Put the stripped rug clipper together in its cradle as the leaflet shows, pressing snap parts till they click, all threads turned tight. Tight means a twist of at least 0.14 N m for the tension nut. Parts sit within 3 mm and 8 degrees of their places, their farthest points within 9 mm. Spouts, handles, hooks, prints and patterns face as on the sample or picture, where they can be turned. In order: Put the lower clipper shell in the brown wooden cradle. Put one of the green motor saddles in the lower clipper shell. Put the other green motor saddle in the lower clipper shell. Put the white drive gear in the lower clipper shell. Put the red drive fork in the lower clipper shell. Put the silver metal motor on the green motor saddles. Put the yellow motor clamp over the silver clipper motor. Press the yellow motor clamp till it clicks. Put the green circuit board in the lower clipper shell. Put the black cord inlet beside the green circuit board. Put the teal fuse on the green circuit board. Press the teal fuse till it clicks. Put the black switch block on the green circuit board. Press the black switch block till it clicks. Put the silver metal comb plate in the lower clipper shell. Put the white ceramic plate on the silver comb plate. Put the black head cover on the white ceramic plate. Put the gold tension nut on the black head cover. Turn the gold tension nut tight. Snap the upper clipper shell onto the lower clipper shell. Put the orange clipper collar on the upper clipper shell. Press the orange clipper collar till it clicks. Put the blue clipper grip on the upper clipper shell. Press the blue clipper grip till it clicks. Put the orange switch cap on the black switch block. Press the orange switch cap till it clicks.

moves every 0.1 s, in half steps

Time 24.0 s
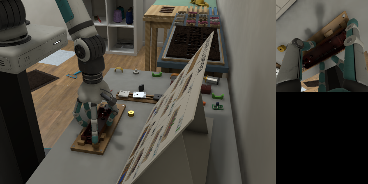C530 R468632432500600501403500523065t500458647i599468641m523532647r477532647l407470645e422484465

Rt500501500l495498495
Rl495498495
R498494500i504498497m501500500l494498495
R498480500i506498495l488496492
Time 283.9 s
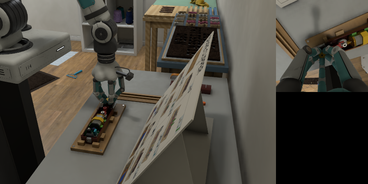C530 R475628460500600500400500500016t500484646i515495646m510513646r491513646l485495646e426477469

R498498498500500498500m493494495r505493496l509501495
R498500498t500503499i496501498m497497498r503497498l504501498
R498500500500498500500t500500499i500499500m500499500r501500500l500501500
R498500500502486500500t500499500m501500500r500501500l500501500
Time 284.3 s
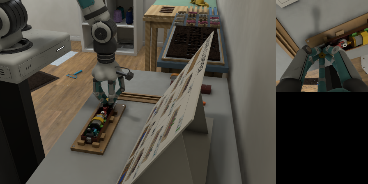C530 R475628460500600500400500498018t500483646i517495647m511514647r490514647l484495646e426477469

R498502498502470500500i500499500l499500500
R498502498500444500500t500499499i500499499m500501499r500501499
R498500500500416500500t500498499i502499499m501502499r499502499l498500499
R498498500500400500500t500498500l498500499
